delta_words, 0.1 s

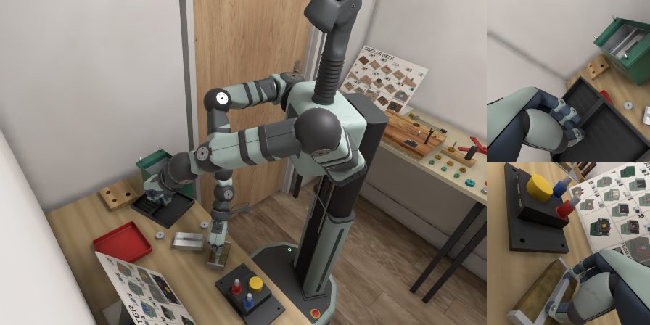R -27 930 638, 1 100 0, -21 0 -98, 23, tips 13 15 104, 13 63 106, 5 38 53, -9 36 47. L -180 654 597, 0 100 0, 86 0 -51, 4, tips 12 -30 104, 20 -46 105, 5 -47 105, -9 -36 47. Base. Camera 974, 4 65 76, 100 -6 0

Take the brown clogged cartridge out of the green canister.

R left 1 down 4 away 1 tipaway 0 close 15t500509499i501491499m500500500r500500500 L away 1 tipaway 0 close 4t502490496i500506497m500504498r500500500 B500500500
